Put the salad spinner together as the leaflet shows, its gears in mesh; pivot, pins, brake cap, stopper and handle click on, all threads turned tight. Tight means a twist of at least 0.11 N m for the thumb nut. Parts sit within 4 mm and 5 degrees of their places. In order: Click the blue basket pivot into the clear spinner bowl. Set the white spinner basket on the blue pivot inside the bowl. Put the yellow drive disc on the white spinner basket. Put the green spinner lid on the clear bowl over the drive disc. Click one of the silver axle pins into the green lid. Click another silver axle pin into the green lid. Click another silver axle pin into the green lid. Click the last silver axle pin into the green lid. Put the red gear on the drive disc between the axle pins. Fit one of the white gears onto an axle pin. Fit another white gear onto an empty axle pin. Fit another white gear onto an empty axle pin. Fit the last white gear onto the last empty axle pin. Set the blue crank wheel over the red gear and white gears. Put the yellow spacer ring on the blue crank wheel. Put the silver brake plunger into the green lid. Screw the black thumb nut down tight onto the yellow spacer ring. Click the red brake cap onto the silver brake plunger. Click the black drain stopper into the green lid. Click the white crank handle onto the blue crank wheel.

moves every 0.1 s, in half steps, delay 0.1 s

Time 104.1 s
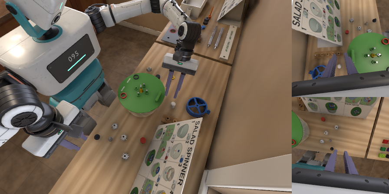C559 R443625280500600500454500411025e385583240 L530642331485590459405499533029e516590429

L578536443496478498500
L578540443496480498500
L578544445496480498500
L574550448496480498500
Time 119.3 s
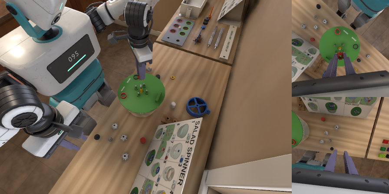C559 R443625280500600500454500411025e385583240 L493628351500600500466500594022e511571423

L498514499500500500500
L500504500
hold
hold
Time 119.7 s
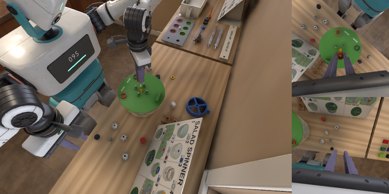C559 R443625280500600500454500411025e385583240 L492630351500600500466500594022e511572423

L500514500
L500530500
L500540500500498500500
L500542500
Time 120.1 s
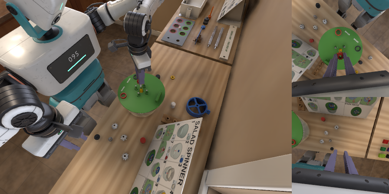C559 R443625280500600500454500411025e385583240 L492635350500600500465500594022e512574423

L500534500
L500522500
L500512500
hold
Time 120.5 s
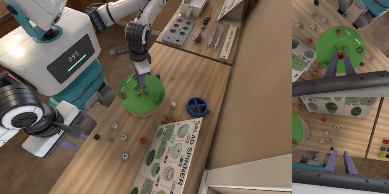C559 R443625280500600500454500411025e385583240 L492641350500600500465500594022e513577423

hold
hold
L500506500
L500514500
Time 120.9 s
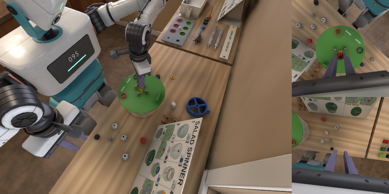C559 R443625280500600500454500411025e385583240 L492641350500600500465500594022e513577423

L500520500e502502501
L500520500
L500516500
L500514500
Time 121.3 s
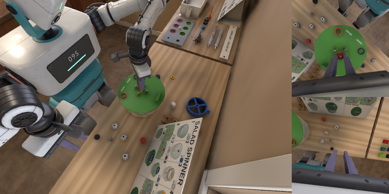C559 R443625280500600500454500411025e385583240 L492645350500600500465500594022e514578423

L500508500
hold
L500500500
hold
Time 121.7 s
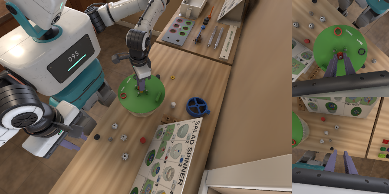C559 R443625280500600500454500411025e385583240 L492647350500600500465500594022e514579423

hold
L500508500
L500514500
L500516500
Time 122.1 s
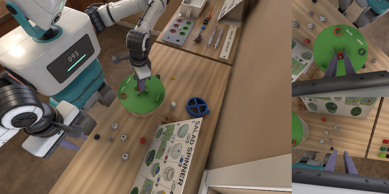C559 R443625280500600500454500411025e385583240 L492648350500600500465500594022e514580422

L500514500500500500510
L500508500500500500506
hold
hold
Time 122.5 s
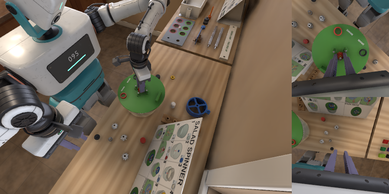C559 R443625280500600500454500411025e385583240 L492650350500600500465500594022e514581422

hold
hold
L500496500
L504480502
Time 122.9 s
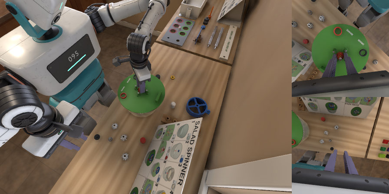C559 R443625280500600500454500411025e385583240 L492650350500600500465500594028e514581422

L508464506500498500512
L525464522500494500500
L544472542500490500500e492496551
L558488561500484500500e489504572
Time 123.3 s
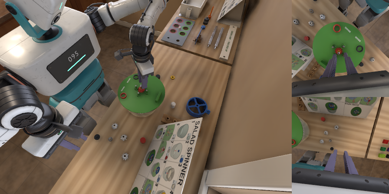C559 R443625280500600500454500411025e385583240 L496643354500600500462500593036e514579426

L562504577500480500500e486518584
L552514588500478500500e481526590
L538520594501476498500e473528593
L519526599503476499500
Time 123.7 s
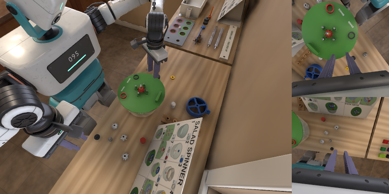C559 R443625280500600500454500411025e385583240 L509645374500600499446501584040e509584450

L503530600502476501500
L493536598502478501500
L486542595503480499500
L482550588501480498500
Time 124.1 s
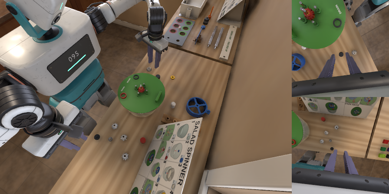C559 R443625280500600500454500411025e385583240 L508653396500600500432500573040e497594470

L479558580500482500500
L481568566502484501500
L486572551502488501500
L491568533502492501500
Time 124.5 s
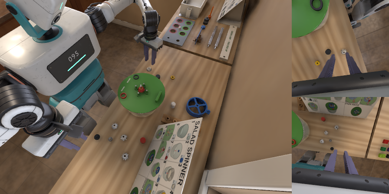C559 R443625280500600500454500411025e385583240 L505666410500600499424500565040e486601481

L494560517
L497546507
L499530502
L500514500
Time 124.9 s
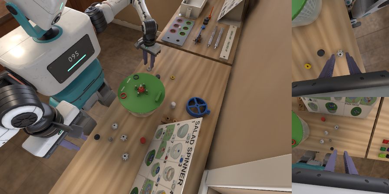C559 R443625280500600500454500411025e385583240 L504678414500600500423500563040e481604485

hold
hold
L502512501
L503526499
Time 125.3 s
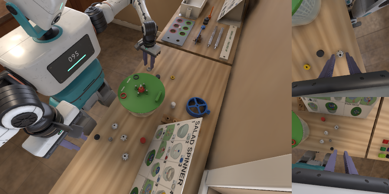C559 R443625280500600500454500411025e385583240 L504679414500600500423500563040e481604485

L500528500
L500520500
L500510500
hold
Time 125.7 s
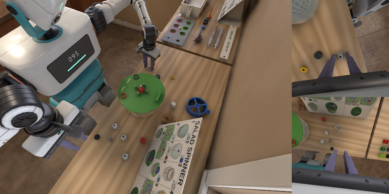C559 R443625280500600500454500411025e385583240 L504684414500600500423500563040e481604484

hold
L500500500498500499460
hold
hold
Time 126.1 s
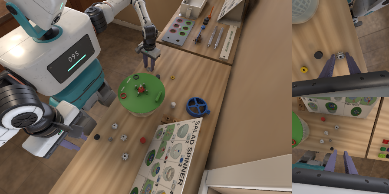C559 R443625280500600500454500411025e385583240 L504685414500600499423501563040e481604484

hold
hold
hold
hold
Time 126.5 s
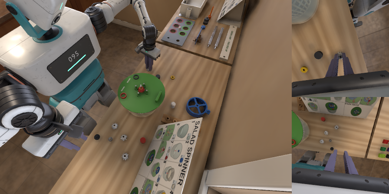C559 R443625280500600500454500411025e385583240 L504685414500600499423501563015e481604485

hold
L500480500
L501458498
L504436491
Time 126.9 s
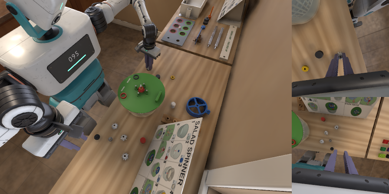C559 R443625280500600500454500411025e385583240 L504681414500600499423501563015e481604485

L507420484
L511414472502500501500
L514416460
L520422446e556460453
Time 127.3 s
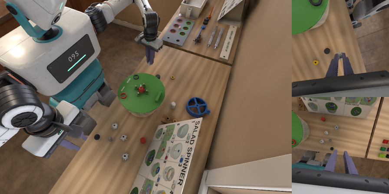C559 R443625280500600500454500411025e385583240 L506661408500600500423500563015e487601480

L524430434e563454443
L524440423e563450430
L520452417
L515456410498500499500
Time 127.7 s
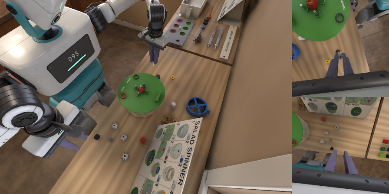C559 R443625280500600500454500411025e385583240 L511649394500600500423500563015e498592469

L506464406
L488472406
L472476408
L456480418e520464423
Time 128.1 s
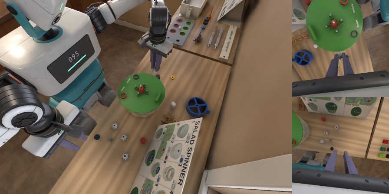C559 R443625280500600500454500411025e385583240 L509641370500600500423500563015e510582445

L446486431e511468432
L447496447e507480446
L456506462e506490459
L472514479e504498476
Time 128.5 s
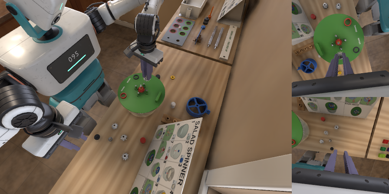C559 R443625280500600500454500411025e385583240 L498639358501600500423501563015e512576432

L489520491e504506491
L498514499
L500504500
L500500500
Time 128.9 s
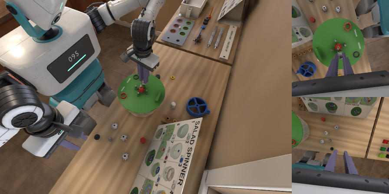C559 R443625280500600500454500411025e385583240 L496642357500600500423500563015e512577430

hold
hold
L500508500500502500500
L500516500
